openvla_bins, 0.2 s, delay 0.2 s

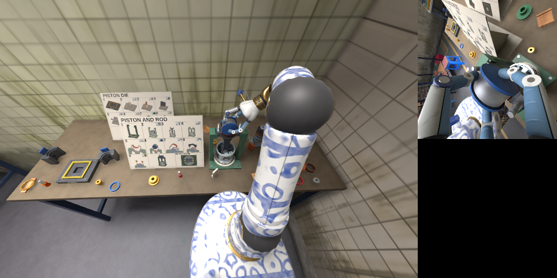R 87 -67 638, -71 47 52, 70 43 57, 42, tips 0 -25 144, 28 15 146, -27 15 146. Base. Camera 752, 0 -63 -78

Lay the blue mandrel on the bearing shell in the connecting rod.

128 128 128 128 128 128 49 128 128 128 128 128 128 128 128 128 128 128 128
